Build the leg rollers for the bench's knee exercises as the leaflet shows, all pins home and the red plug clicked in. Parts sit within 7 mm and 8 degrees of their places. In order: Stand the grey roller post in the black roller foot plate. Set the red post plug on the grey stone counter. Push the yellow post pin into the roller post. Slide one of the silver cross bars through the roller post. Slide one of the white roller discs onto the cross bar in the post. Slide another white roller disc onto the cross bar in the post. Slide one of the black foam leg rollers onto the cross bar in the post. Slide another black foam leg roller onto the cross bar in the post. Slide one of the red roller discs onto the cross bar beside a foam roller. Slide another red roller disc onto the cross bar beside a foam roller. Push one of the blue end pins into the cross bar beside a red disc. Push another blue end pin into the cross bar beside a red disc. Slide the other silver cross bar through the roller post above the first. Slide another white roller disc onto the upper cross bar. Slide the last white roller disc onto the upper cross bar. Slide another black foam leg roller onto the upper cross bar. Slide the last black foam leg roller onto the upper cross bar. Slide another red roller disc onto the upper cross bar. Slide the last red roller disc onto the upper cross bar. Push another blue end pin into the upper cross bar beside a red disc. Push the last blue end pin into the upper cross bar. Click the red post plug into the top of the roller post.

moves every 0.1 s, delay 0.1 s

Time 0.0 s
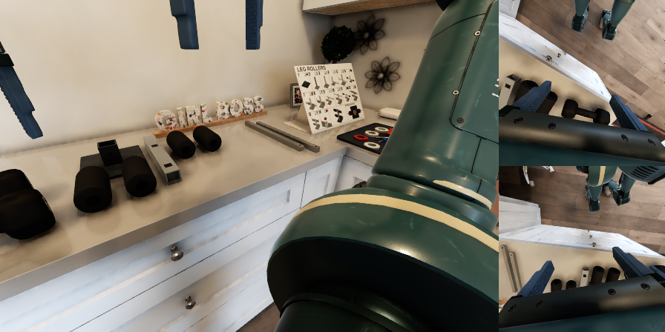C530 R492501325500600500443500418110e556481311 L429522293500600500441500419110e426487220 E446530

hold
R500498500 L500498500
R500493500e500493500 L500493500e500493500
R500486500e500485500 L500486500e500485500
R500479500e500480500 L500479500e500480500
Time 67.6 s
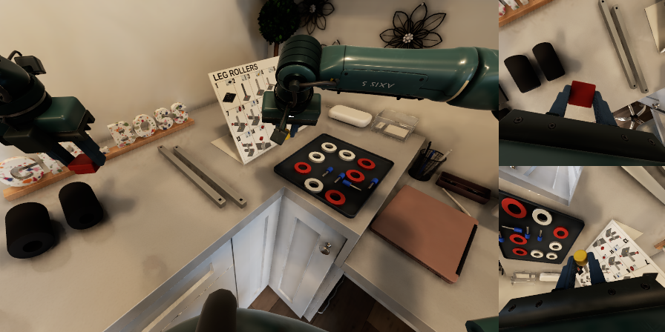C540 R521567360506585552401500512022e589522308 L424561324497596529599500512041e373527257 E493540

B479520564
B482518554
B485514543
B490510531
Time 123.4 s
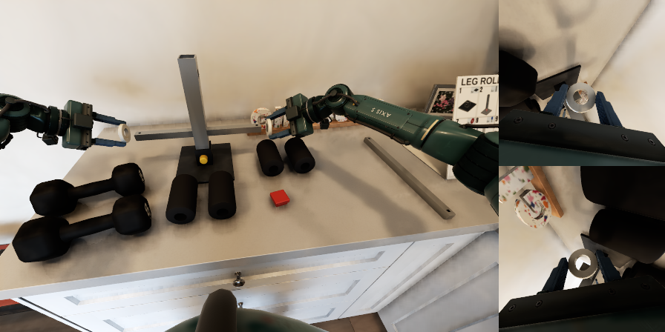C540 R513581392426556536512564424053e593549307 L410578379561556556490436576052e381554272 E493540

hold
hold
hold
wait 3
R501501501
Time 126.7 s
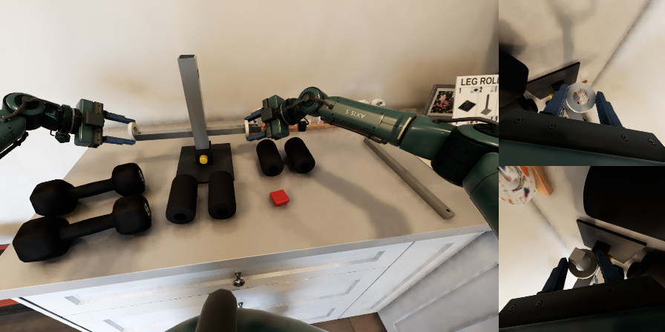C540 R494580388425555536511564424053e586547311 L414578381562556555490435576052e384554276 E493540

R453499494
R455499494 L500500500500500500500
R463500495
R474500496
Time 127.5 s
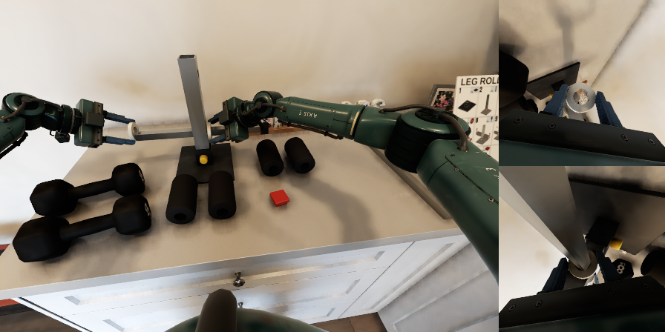C540 R468580385425555536510564424053e567544317 L414578381562556556491435575052e384555275 E493540

R499500500
R499500500500500500500
R500500500
R503500500 L499500500
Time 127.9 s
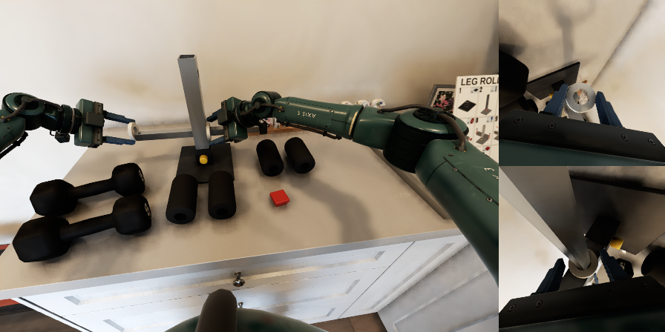C540 R467580385424555536511564424066e567544317 L414578381562556556491435575052e384554275 E493540

R516500502 L498500499
R530500504 L496500499
R545500506 L496501498
R553501507 L497502497
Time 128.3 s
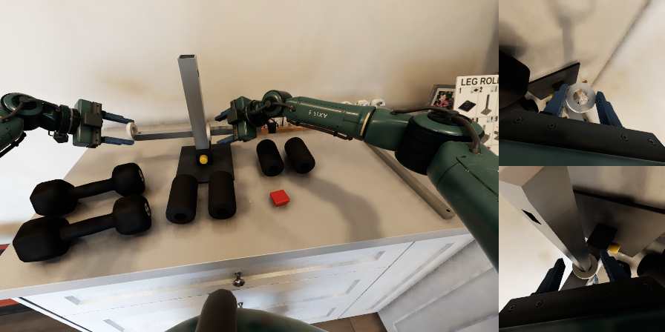C540 R476580386424555536511565425066e572545316 L413578381562556556491435575052e383554275 E493540

R557501508 L498502496
R558500509 L499502496
R553496512 L500503497
R544491517499500500500 L500504497
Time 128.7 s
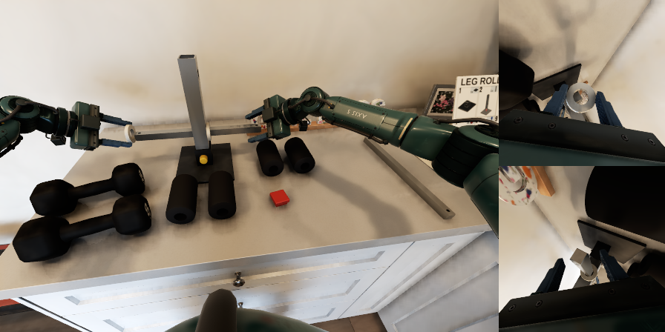C540 R500580390425555536511565425066e586548311 L412579379562556556491435575052e382555274 E493540

R524487520 L499503496
R507485519 L498503496
R498489512
hold
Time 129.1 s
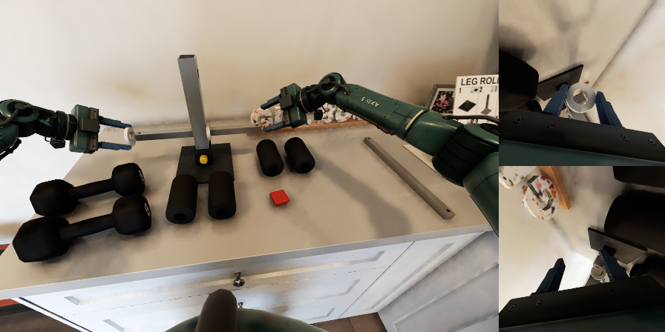C540 R509574398424555536511564424066e587547311 L412581378562556556491435575052e381556272 E493540

hold
hold
hold
hold
R499500500 L502500501
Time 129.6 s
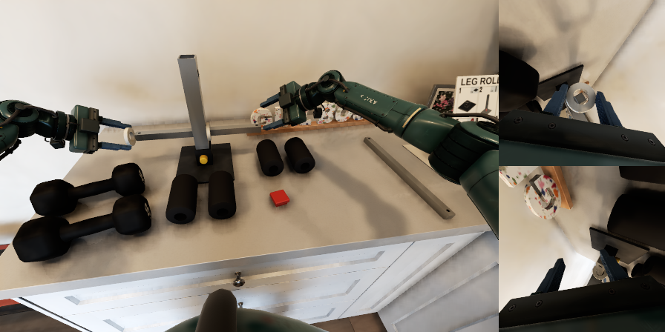C540 R509574398424555536511564424066e585547312 L412581378562556556491435575052e381556272 E493540

R497500500 L503500502
R494500500 L504500502
R495500500 L504500502
R497500500 L505500501
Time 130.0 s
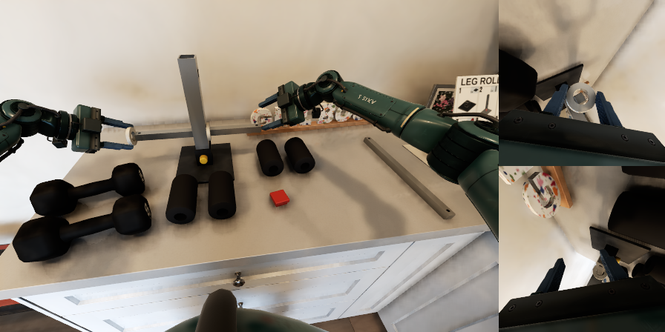C540 R507574398424555536511564424066e585547312 L413581378562556556491435575052e382556272 E493540

L505500501
L504500500
L504500500
L504500501
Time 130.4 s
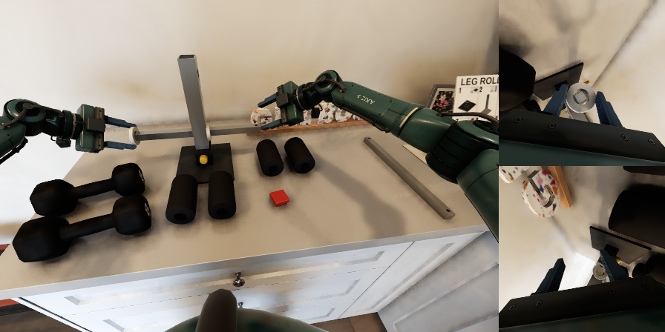C540 R507574398425555536511564424066e584547312 L415581379562556556491435575052e382556273 E493540

L505500501
L505500501
L504500500
hold
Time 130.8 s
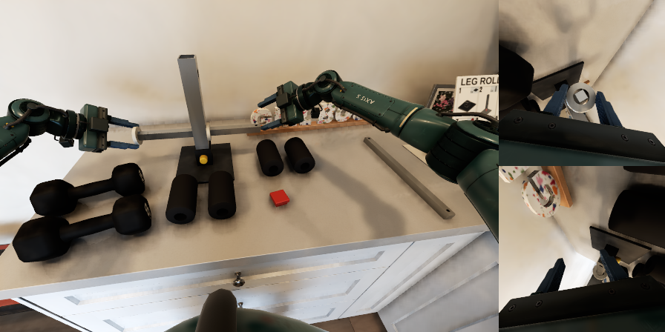C540 R507574398425555536511564424066e584547312 L417581379562556556491435575052e382556273 E493540

hold
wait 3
R499500500
hold
hold
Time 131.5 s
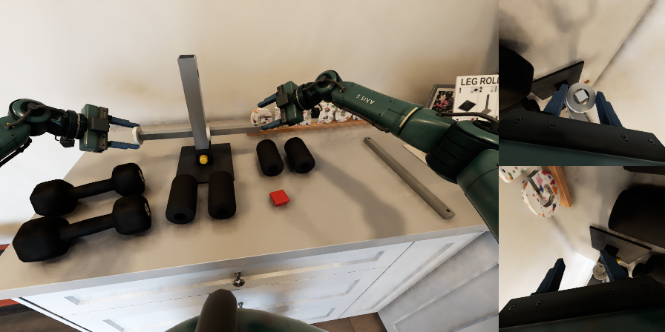C540 R507574398425555536511564424066e584547312 L417581379562556556491435575052e382556273 E493540

hold
R500500499500500499500 L507501501
L516501502
L526501504
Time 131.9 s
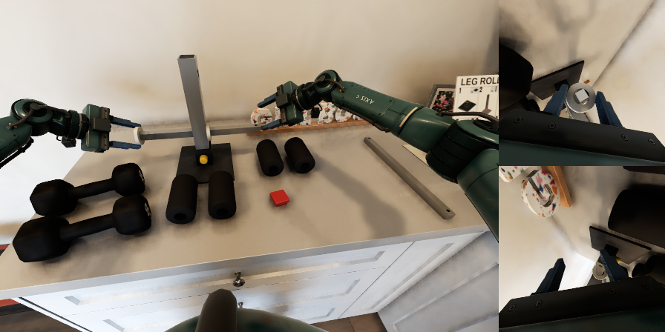C540 R507574398425556536511564424066e584546312 L419581379562556556491435575052e382556273 E493540

L533500505
L539500506
L544500506
L547500507
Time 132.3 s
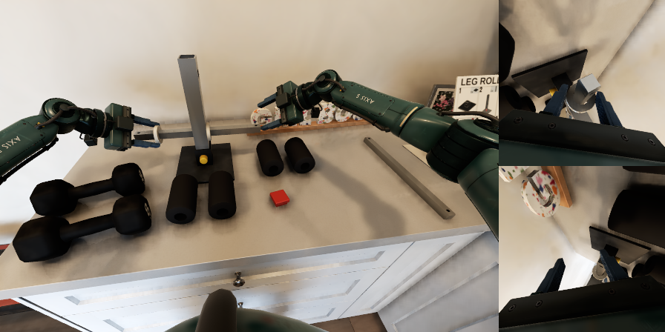C540 R507574398425556536511564424066e584546312 L437581382562556556491435575052e386556278 E493540

L546500507
L537500506
L525500503
L516500502
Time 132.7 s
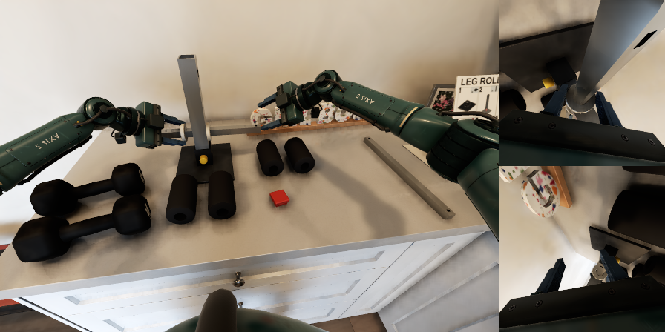C540 R507574398425556536511564424066e584546312 L451581384562556556491435575052e391556282 E493540

L512499502
L506499501
L503500501
hold
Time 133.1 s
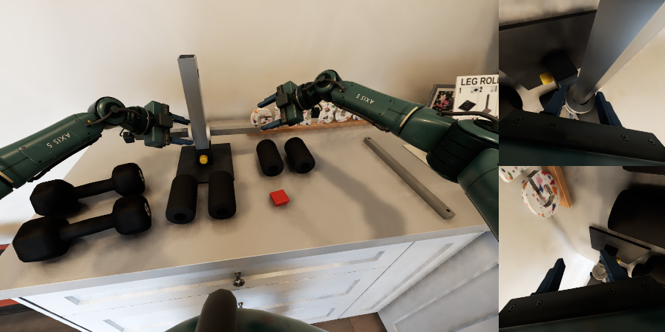C540 R507574398425556536511564424066e584546312 L456581384562556556491435575052e393556284 E493540

hold
hold
L500500500500500499514
hold
hold
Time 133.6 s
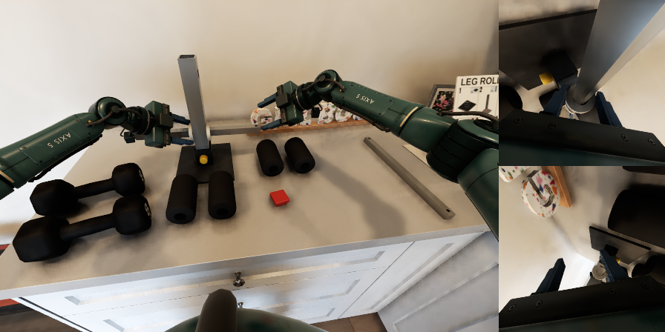C540 R507574398425556536511564424066e584546312 L456581385562555556490435575056e393556284 E493540

hold
R506500500501499499500 L496496496
R517501501502497497500 L488489489
R524504499504494492518 L482483483500501501500
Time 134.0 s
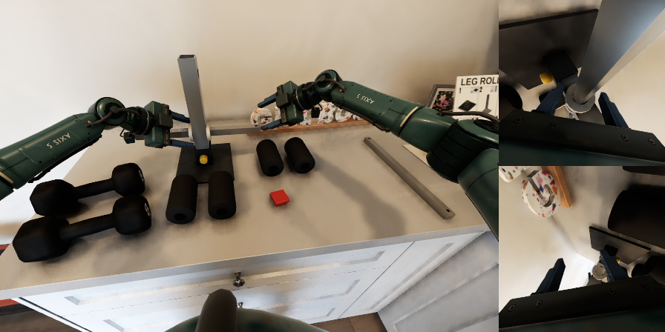C540 R508574398425556536512565425066e585546312 L455580384562555556490435576066e392556284 E493540

R522508494508488483500 L480482480
R520510491512484477500 L489489474502505507516
R518510489513482474500 L505501465504511518500
R519510490513482474500 L519510458505517527500
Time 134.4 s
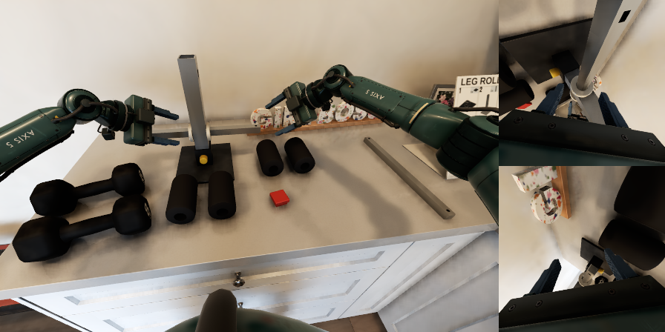C540 R517577396433567532538567436084e587544311 L448574375561557555495434575070e385552277 E493540

R520509491513482474500 L525514455505520532500e499480502
R520510491513482474500 L528515458506522535500e505480508
R520509491513482473500 L530515463506522536500
R520508492513482473500 L531514470506522535500
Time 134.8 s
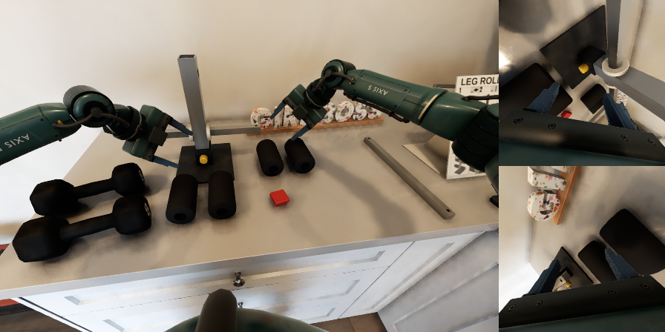C540 R526583391457584533579553468084e590537310 L460580355541579545552439560082e385544279 E493540

R520509492513483474500 L532513476506522535500e532480530
R519508493513483475500 L532511482506521534500e540477532
R518506493512484476500e508489494 L533510486506521534500
R515505494510486479500 L529508489505519530500
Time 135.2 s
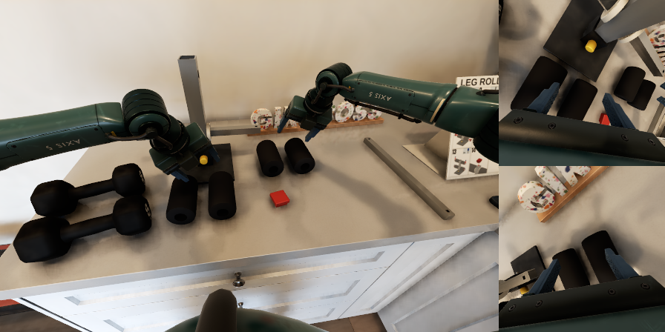C540 R533585388478589541597526496084e593534308 L471585347515588544587467537082e396537288 E493540

R511503496508489484500 L523505492505515524500
R508504497505493490500 L514504495503509514500
R503501499502497495500 L507502497501504506500
hold
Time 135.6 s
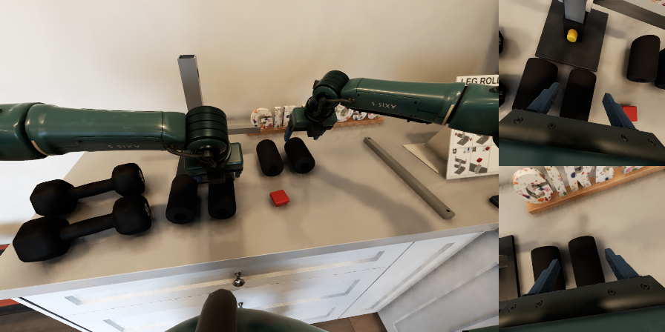C540 R538587386492586550599501514084e595531306 L481587343493587549599499515082e412531297 E493540

hold
hold
R500512499 L501512500
R499524498500499501500 L501524500
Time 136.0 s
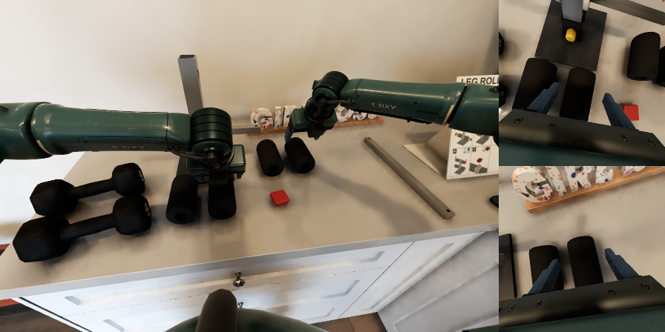C540 R539587386493586550599500514084e595531306 L482587343493587549599500514082e413531297 E493540

R499530499 L500529501
R499528500 L500528501
R499524499 L500524500
R500522499 L500522499500501500500
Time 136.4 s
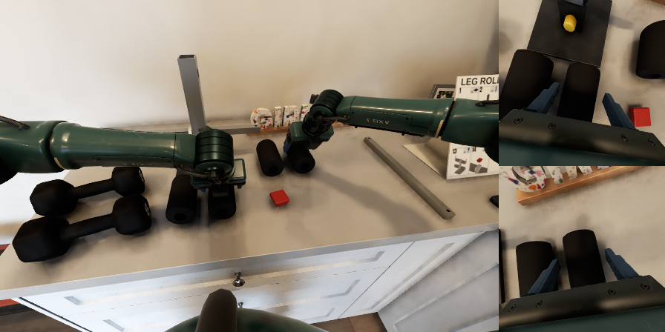C540 R538598386492586550599501515084e595536307 L482598343493587549599500514082e413536298 E493540

R501518500 L500517500
R501513500 L500513500
R500506500
hold
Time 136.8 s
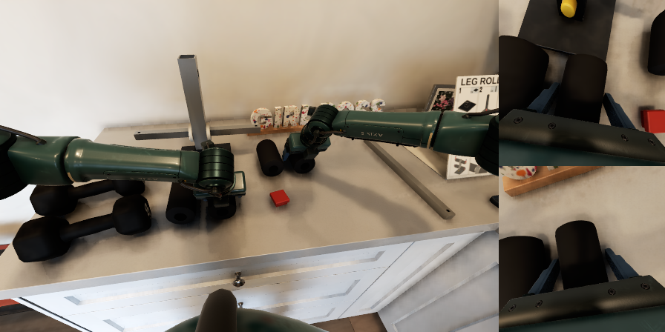C540 R538606386492586550599501515084e595539307 L482606343493587549599500514082e414541298 E493540

R500500500 L500500499
R500500500499500500460 L500500500500500500460
R500500500499500500460 L500500500500500500460
R500500500500500500460 L500500500500500500460
